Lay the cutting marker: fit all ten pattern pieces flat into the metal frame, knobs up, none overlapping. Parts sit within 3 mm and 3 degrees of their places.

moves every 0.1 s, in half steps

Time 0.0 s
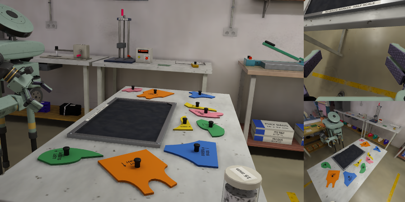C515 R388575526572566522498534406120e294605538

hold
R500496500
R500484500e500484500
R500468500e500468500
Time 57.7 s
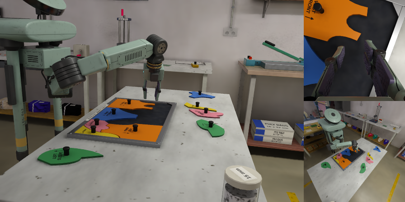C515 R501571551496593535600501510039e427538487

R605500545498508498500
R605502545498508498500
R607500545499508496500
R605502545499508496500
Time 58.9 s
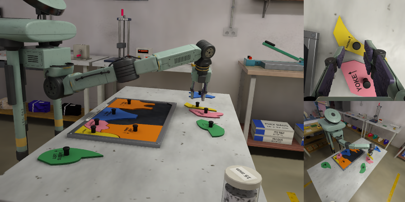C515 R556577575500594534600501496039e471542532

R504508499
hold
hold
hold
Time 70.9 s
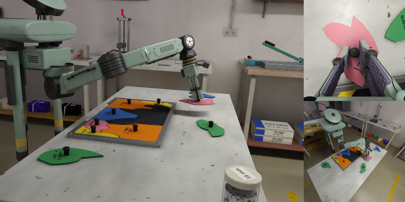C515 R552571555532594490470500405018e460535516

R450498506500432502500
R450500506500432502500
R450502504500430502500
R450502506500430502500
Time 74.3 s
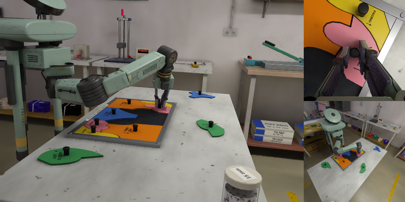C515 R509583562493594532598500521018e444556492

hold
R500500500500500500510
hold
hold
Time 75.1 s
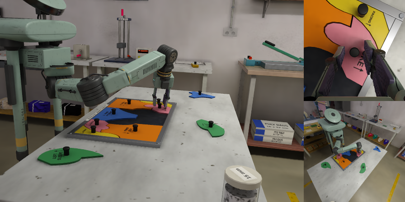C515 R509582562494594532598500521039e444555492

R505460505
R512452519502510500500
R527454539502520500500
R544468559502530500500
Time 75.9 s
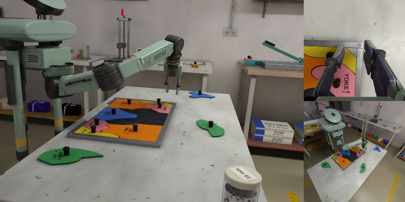C515 R527571585507594535598501479039e457544507

R569502596504548498500
R571502596503548496500
R571500594503548496500
R571500594503548496500
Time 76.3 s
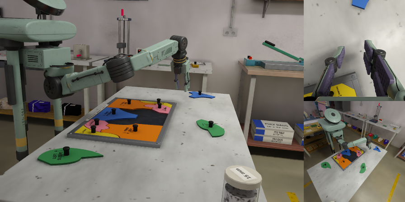C515 R542571605520593532585500447039e466539523

R569500594503548496500
R569500596503548496500
R571502598503550496500
R571506594503548496500
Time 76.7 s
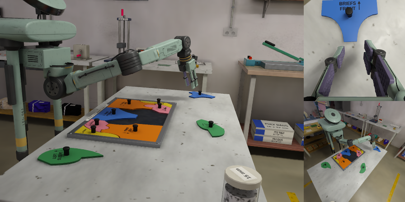C515 R556571625531592525562501422039e473536545

R568512590501546496500
R559520579501540496500
R544528563501532494500
R531528538499522496500
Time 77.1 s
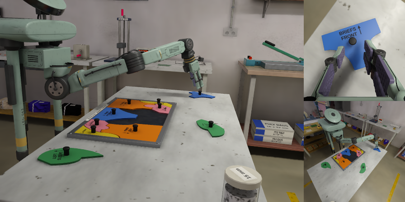C515 R567575640538591517540501408039e476538570

R516520518
R507512505500504498500
R502506500
hold
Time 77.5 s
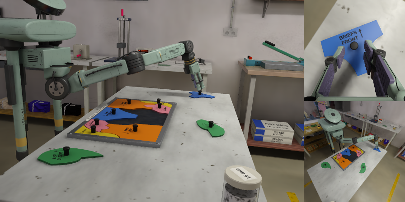C515 R568578641539591516537500407039e476540574

hold
hold
R504506501
R506514503
R511524507
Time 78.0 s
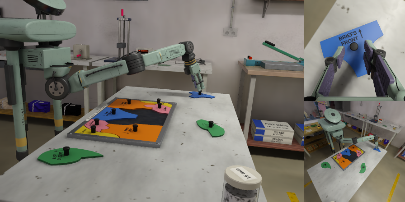C515 R569578641539591516537500407039e477541575

R513528508500500500493
R511526507
R508518503
R506508501
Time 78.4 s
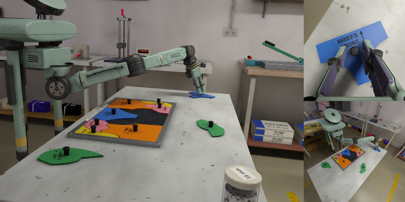C515 R571584643539591516537500407032e477544578

hold
hold
R498500500500500500483
hold
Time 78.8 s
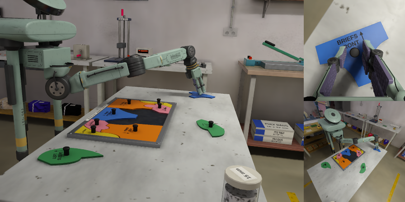C515 R572584643539591516537500407032e477544578

R500500500
hold
hold
hold
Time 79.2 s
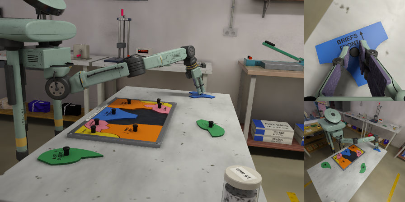C515 R571584643539591516537500407018e477544578

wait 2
R500494500
R498484496
R492466487500502500500
R485450474500506500500
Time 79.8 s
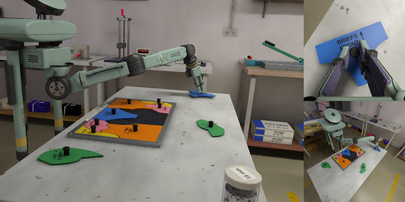C515 R571581642539591515537500407018e477542577

R472442451500512500500
R461448428500516500500
R451464414500518502500e487472387
R445478404500522502500e491496384
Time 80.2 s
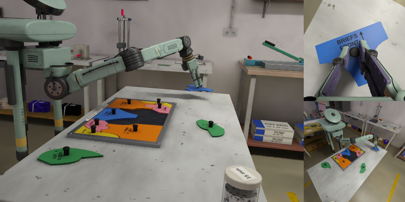C515 R565572631541590512528500404018e475534559

R445490402500522502500e485504387
R443496402500522502500e483512395
R441500401500524502500e475508398
R445502402500524502500e466498408
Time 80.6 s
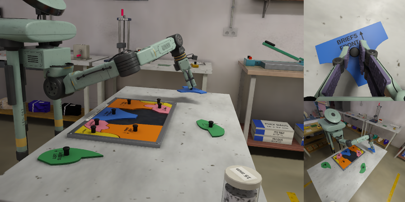C515 R551570608543590505511500401018e471536536

R445502402498522502500e465506414
R443500400498522502500e465520416
R443500398500524502500e459516417
R443500398500524502500e449504420
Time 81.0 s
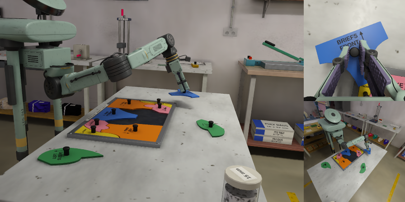C515 R539570587543590498494500400018e462538517

R443500402500524502500e444496428
R443500400500524502500e438498429
R443500400500524502500e437500433
R443500400498524502500e433502436
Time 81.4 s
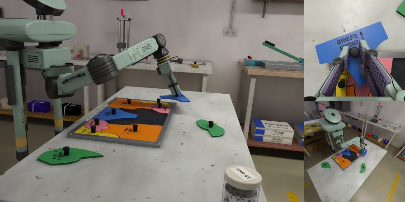C515 R528570570542590492480501402018e449537502

R443500402498524502500e432504442
R445502402500522502500
R445504398500524502500e416496446
R445508402500524500500e413494453
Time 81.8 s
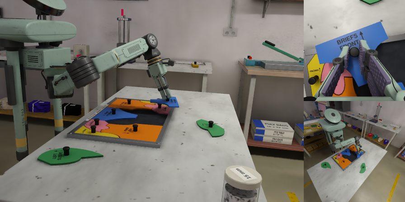C515 R515570546539591484462500408018e434538490

R446520406500522500500
R448532412500520502500
R461536430500516502500
R472536451498512502500
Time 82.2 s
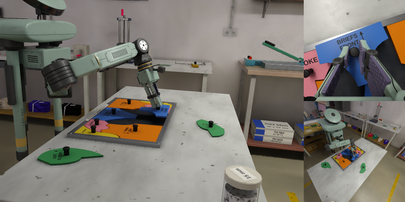C515 R504576528537591479449501414018e417541482

R485528474
R495518491500502500500
R500508498
hold
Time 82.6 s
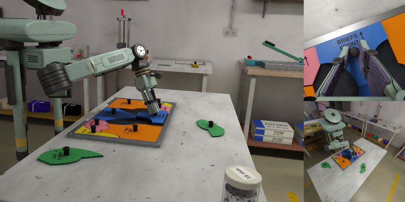C515 R502580525536591477446500416018e414543480

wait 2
R500500500
R500502500498502498500
R500504500
R500506500
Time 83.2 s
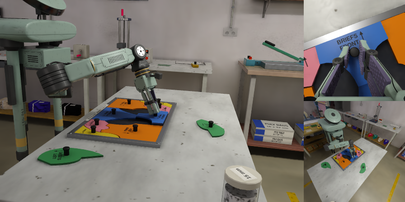C515 R502580525536590476446500416018e414543480

R500508500
R500510500
R502508500
hold
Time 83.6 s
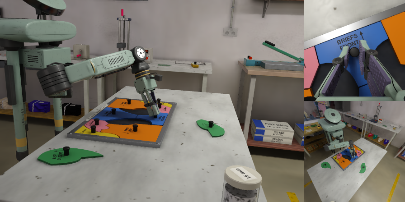C515 R503582525536590476446500416018e414544480

hold
hold
R500500500500500500510
hold
hold
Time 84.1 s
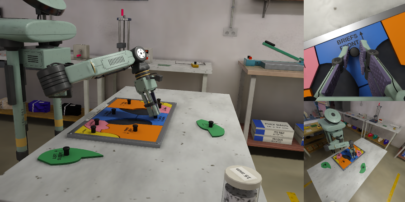C515 R503583525536590477446500416023e414544480

hold
hold
hold
R500496500500500500510
R500490500
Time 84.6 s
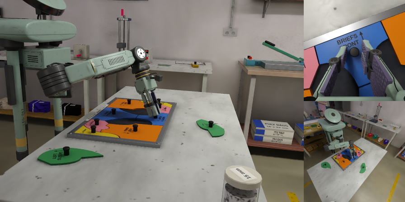C515 R503583525536590477446500416028e414544480

R502480500
R506468499500502500500
R518462496500506502500
R537464489502510502500
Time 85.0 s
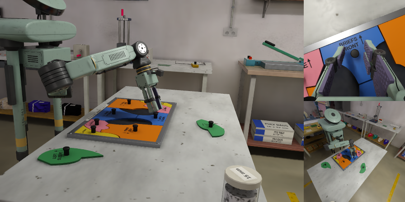C515 R504576524535590476444500417038e416541482

R560476484502516502500
R584488479502522502500
R596496476502526504500
R603500473502530504500
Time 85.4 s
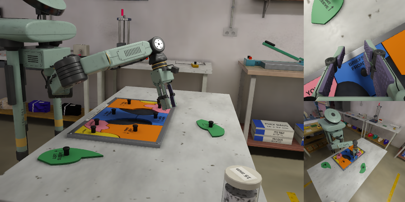C515 R520573520529592473433500426038e429537488

R607500472502530502500e589502553
R607500472502530502500
R603504473502528502500
R599508473502528500500
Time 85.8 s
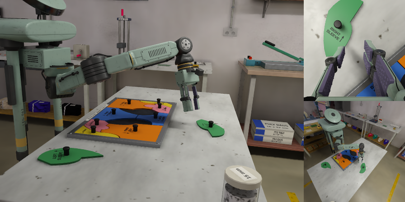C515 R543573514520594471418499442038e448537501

R582516479502524498500
R564522482502518498500
R543522488500510498500
R519516493498504498500
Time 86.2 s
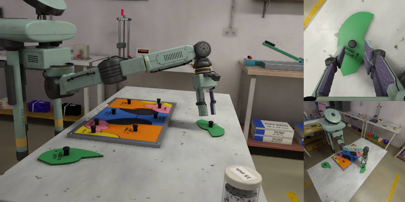C515 R556577510515594470411500454038e460540513

R508508497498502498500
hold
hold
hold
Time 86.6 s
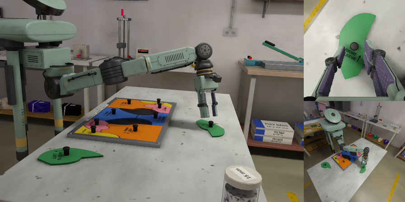C515 R557578510516594469411500455038e461541513

R502508498
R503516496
R505524493
R505528491500500500494
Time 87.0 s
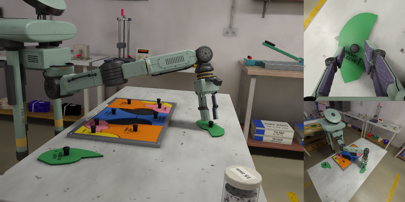C515 R558581509516594469411500454038e461542513

R505526491
R503520494
R501510496
hold
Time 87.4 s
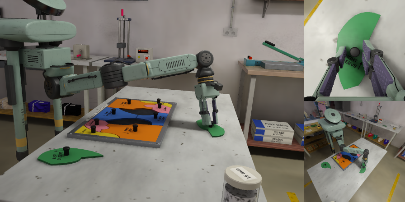C515 R558585508516594469411500454032e461545512

hold
R500500500500500500483
hold
hold
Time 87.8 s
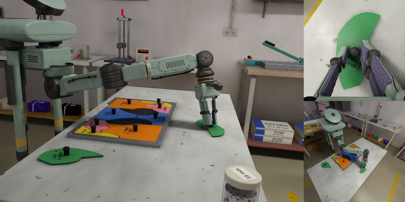C515 R558585508516594469411500454025e461545512

hold
hold
hold
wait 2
R500492500
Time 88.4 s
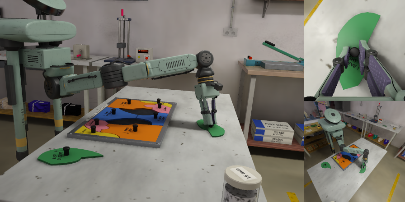C515 R558585508516594469411500454018e461545512

R498482500502498500500
R484462502500492500500
R464448501500484500500
R436444502500470500500
